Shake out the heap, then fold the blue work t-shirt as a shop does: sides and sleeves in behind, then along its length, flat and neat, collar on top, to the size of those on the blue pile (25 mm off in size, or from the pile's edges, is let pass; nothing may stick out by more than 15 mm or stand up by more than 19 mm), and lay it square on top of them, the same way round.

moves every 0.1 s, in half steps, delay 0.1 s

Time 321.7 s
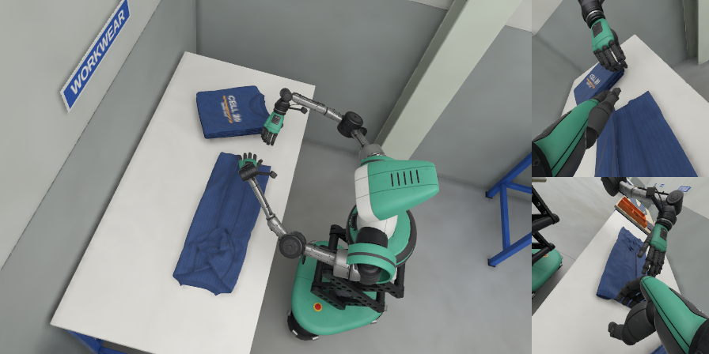C558 R559919559500600499460499408039t515519624i521574626m504574625r487575622l473577610e644891568 L534919509500600500494500400029t556396574i527357597m504347602r482355598l461377585e575894418

hold
hold
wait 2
Lt503502501i500501502m500500501
Lt519519511i498509510m500507506r500502502
Lt521547530i496522520m500519516r502511510l501503504
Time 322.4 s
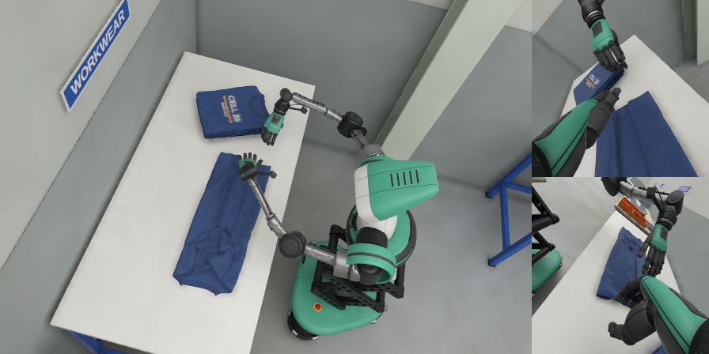C558 R559919559500600499460499408039t515519624i521574626m504574625r487575622l473577610e644891568 L534919509500600500494500400030t556396574i527357597m504346602r482355598l461377585e575894418

Lt500575544i495531523m500533519r503519516l504506507
Lt457590540i496523515m500533515r504527519l508512512
Lt446571522i498518509m500528508r503523513l509513511
Lt455542504i499508503r502517507
Lt479519497r501510503l503504503
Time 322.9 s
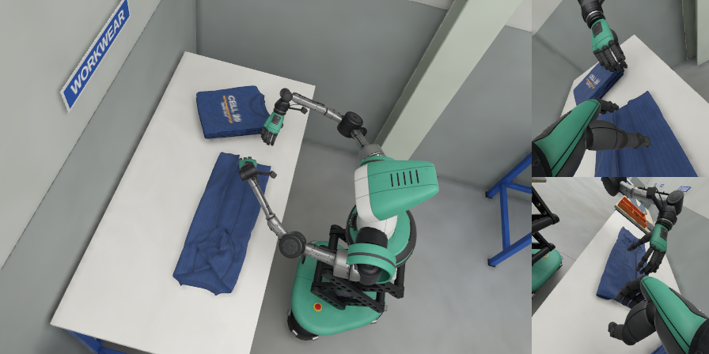C558 R559919559500600499460499408039t515519624i521574626m504574625r487575622l473577610e644891568 L534919509500600500494500400090t539493626i521390622m504387624r486383618l468388597e575895418

Lt489508497l501502502
R502500499 Lt495503499
R503500497 Ll502503502 B501499500
R505498496 B502499500
R505498494 B503498500
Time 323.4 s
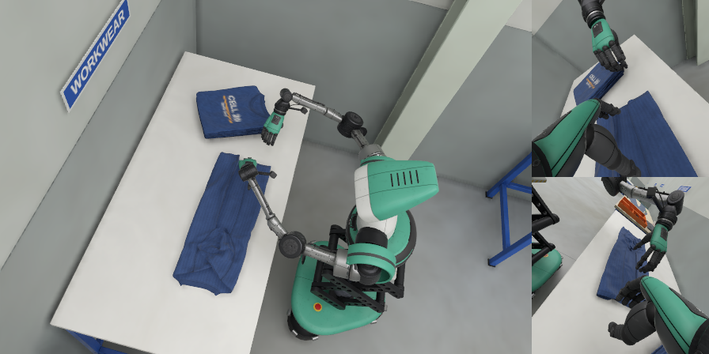C558 R559919559500600499460499408039t515519624i521574626m504574625r487575622l473577610e645891569 L534919509500600500494500400096t515512623i521399626m504393625r487393621l471394601e575895418

R506500494 B504497500
R507500489 B505496500
R510500491 B506496500
R510500486 B507495500
R514498485 B508494500
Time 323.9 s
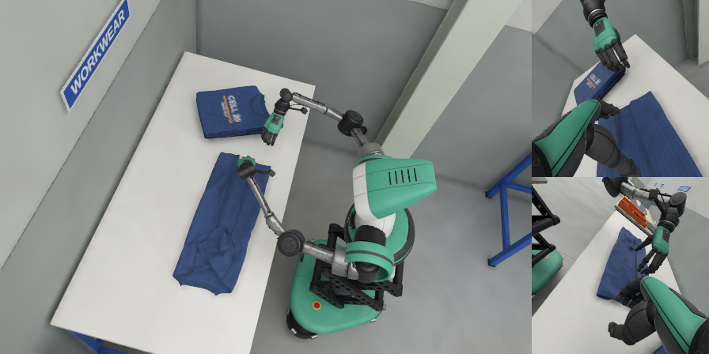C558 R559919559500600499460499408039t515519624i521574626m504574625r487575622l473577610e645891571 L532919511500600500494500400096t515512623i521399626m504393625r487393621l472395602e573895420

R514500483 B508493500
R516500483 B509493500
R517498480 B510492501
R519498480 B511492500
R518500478 B512491500
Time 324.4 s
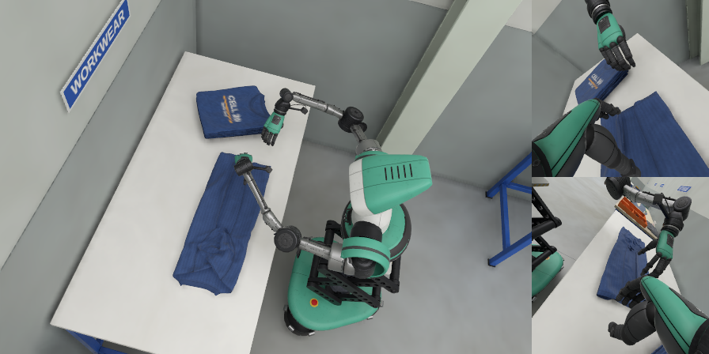C558 R560918559499600499460499408039t515519624i521574626m504574625r487575622l473577610e646891577 L529919515500600500494500400096t515512623i521399626m504393625r487393621l472395602e569894424

R520500477 B513491500
R520498475500500500500 B513490501
R521500475 B513490500
R523500474 B514489500
R523500474 B514489500
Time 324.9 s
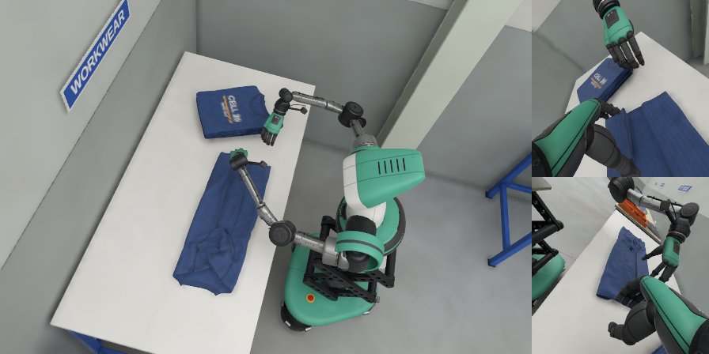C558 R559919559500600500460500408039t515519624i521574626m504574625r487575622l473577610e646890584 L524919521501600500494500400096t515512623i521399626m504393625r487393621l472395602e565895430

R523500474 B514489500
R523500474 B515489500
R525498471 B515489500
R523500472 B515489501
R523500472 B515489500
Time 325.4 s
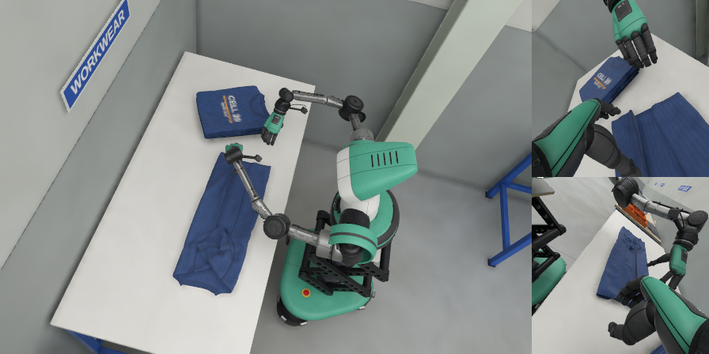C558 R559919559499600500460499408039t515519624i521574626m504574625r487575622l473577610e647888592 L518919528500600500494500400096t515512623i521399626m504393625r487393621l472395602e559894437

R525498471 B515489500
R523500472 B514489500
R523498474 B514489501
R523498474 B514489500
R523500474 B514490500
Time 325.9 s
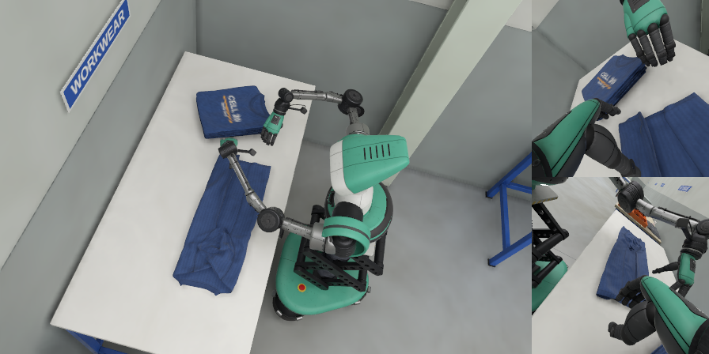C558 R559919559500600500460499408039t515519624i521574626m504574625r487575622l473577610e646886599 L512919535500600500494500400096t515512623i521399626m504393625r487393621l472395602e553894444

R521500475 B514490500
R521498475 B513490501
R520498475 B512491500
R520500477 B512491500
R519498480 B511492500
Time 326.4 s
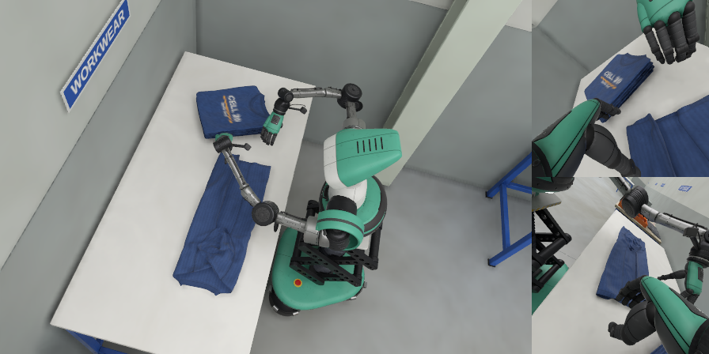C558 R559919559500600499460499408039t515519624i521574626m504574625r487575622l473577610e645883606 L507919541501600500494500400096t515512623i521399626m504393625r487393621l472395602e548895450

R515500481 B510492500
R514500483 B509493500
R516498483 B509493500
R514498485 B508494500
R511498488 B507495500
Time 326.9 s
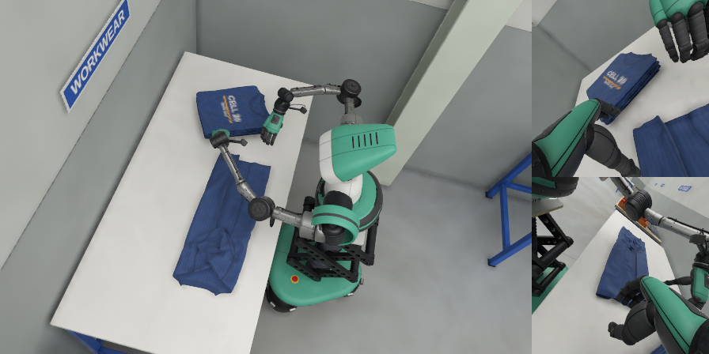C558 R559919559500600499460499408039t515519624i521574626m504574625r487575622l473577610e644882610 L503919546500600500494500400096t515512623i521399626m504393625r487393621l472395602e544894455

R509500489 B506496500
R507500489 B505497500
R508498491 B504497500
R505498494
R503498497 B502498500
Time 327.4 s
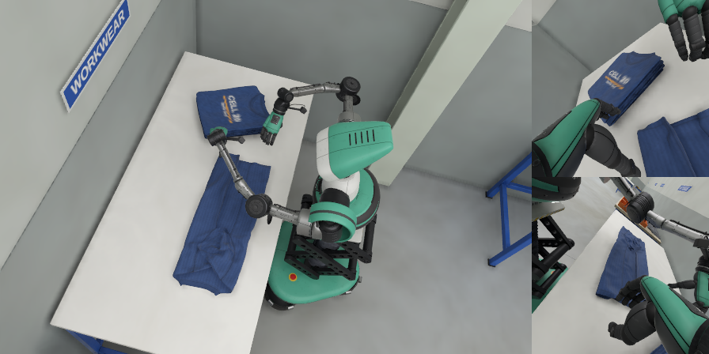C558 R559919559500600499460499408039t515519624i521574626m504574625r487575622l473577610e643881613 L500919549501600500494500400096t515512623i521399626m504393625r487393621l472395602e541894458

hold
R501500497502500499500
hold
hold
hold
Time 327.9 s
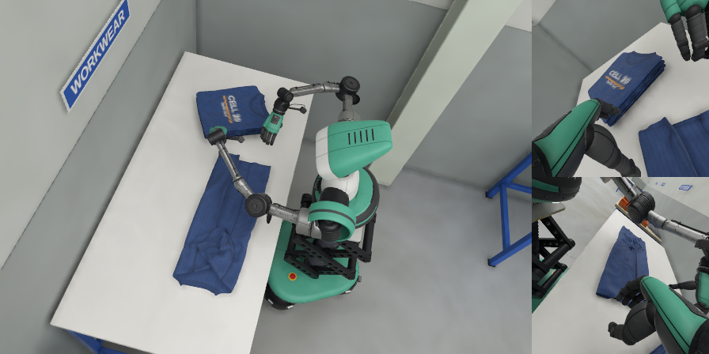C558 R559919560500600500460500408039t515519624i521574626m504574625r487575622l473577610e643881613 L500919549500600500494500400096t515512623i521399626m504393625r487393621l472395602e541895459

hold
hold
R500508492496500501500t501503500i500498500m500499500r500498500l500498500 L504508505498500501500t500495501i500503500m500506500r500506500l500504502
R499518484492498502500t501508499i500495499m500498499 L505518509496502501500t500489501i500508500m500512500r500512500l500508504
R498526480491498505500t500503500i500498500m500499500 L506524513494502500500t500488501i500508499m500512500r500512500l500508504e504492511
R498526480491498505500t500499500 L506524513494502500500t500487500m500512500r500512500e502488512
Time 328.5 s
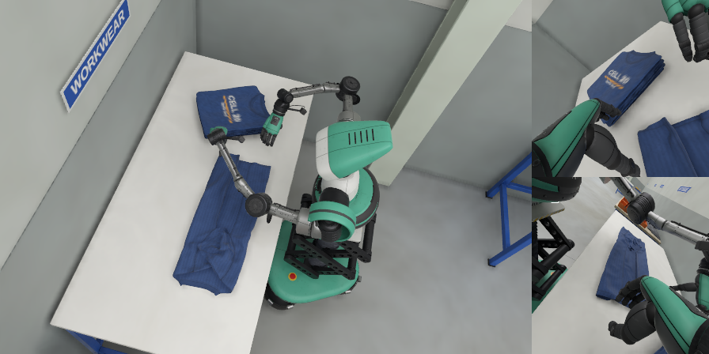C558 R559920558499600498461498408035t515522624i521572625m504573625r487573622l473576610e643881613 L500920550500600499494499400090t515507624i520403627m504400625r487399621l472399604e541895460

R497524478489500504500 L506524513494502502500t500488500i501506499m500512500r500513500l500505503e504488511
R497524478489500504500i500501500 L506524513496502501500t500488500i500511500m500512500r500512500l500509503e504492513
R497524478489498505500 L508522512496502499500t500487500i500513500m499512500r500512500l500512503e505492515
R498526480491498505500 L506524513494502500500t500489500i500512500m499512500r500511500l500509501e508494519
R496524480491498505500 L506524513494502502500t500499500i500501500m500501500r500505500l500507499e508494519
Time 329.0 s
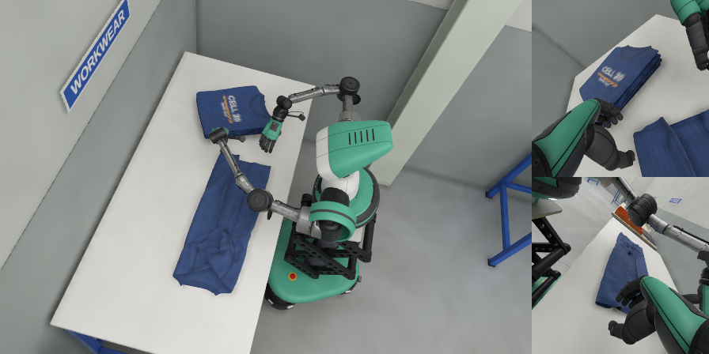C558 R558927552496599489462488408036t515522624i521572626m504573625r487573622l473575610e643881613 L502927553500600494492494401054t515487624i521418625m504419625r487419621l473415610e542892463

R498524480490500503500 L506524513494502502500t501490498i500506499m500503499r500504500l500508498e508494519
R497524478489500504500 L508524512t500499500i500504500m500503500r500502500l500496499e505492517
R497526478489498504500 L506524513496500499500t500497500l500499500e511494522
R496524480491498505500 L506524513494502500500t500497500m500501500r500501500l500503500e515492527
R498524482491498505500 L506526513494502500500t501484497i500508499m500503499e515494527
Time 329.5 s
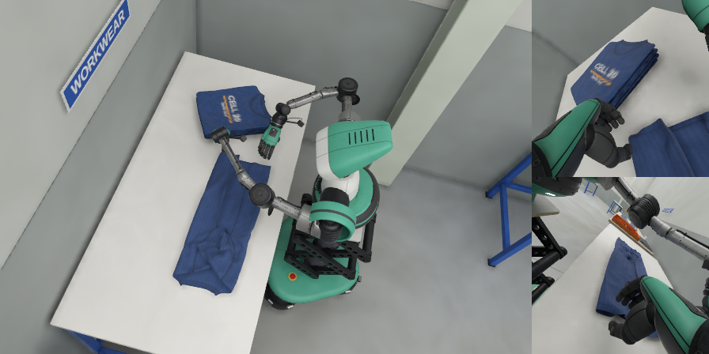C558 R557933547493598480463479409036t515521624i521572626m504573625r487573622l473575610e642883613 L503933556499599489491489401038t515480624i521427625m504427625r487426621l473419609e545890468

R498524488 L503522510t500499500i500501500m500501500l500501500e509498516
R500524494 L501522504t499504501l500501500e504502505
R499524498 L502524499e502506499
R500524500 L501526497e501506497
R500524500 L502526499e502508499
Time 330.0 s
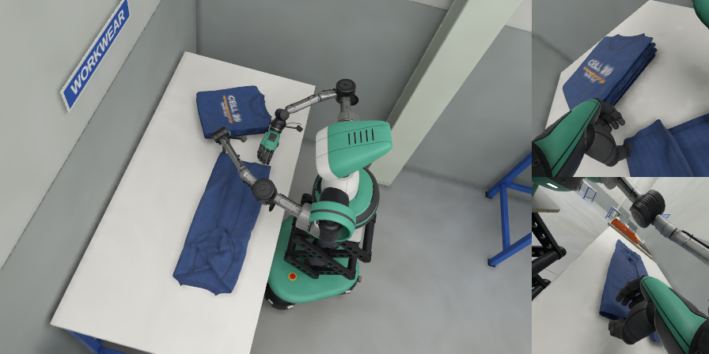C558 R556939544491597476465474410036t515521624i521572626m504573625r487573622l473575610e641886613 L504939557499599486491486401034t515477624i521428625m504428625r487427621l473424609e547890472

R502524499 L500524500e500508500
R500524500 L500524500e501506502
R500524500 L500522500
R500514500 L502514499
hold
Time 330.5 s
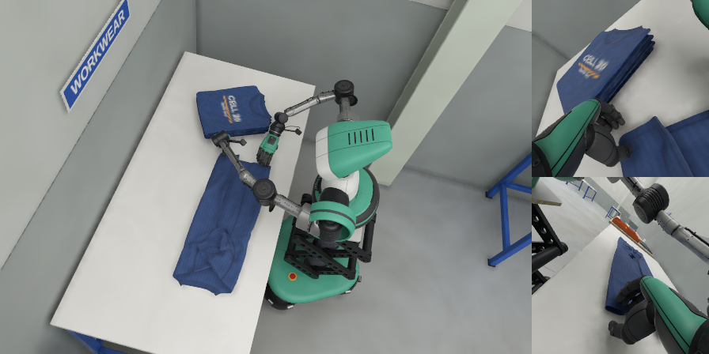C558 R556945544491597476465474410036t515521624i521572626m504573625r487573622l473575610e640887613 L503945557499599486491486401035t515478624i521428625m504428625r487427621l473425609e547892472

hold
hold
R500502500 L499504498t501500500i500499500
R499504498 L499508498
R499506498 L499510498
R497506499 L499512496e497496499
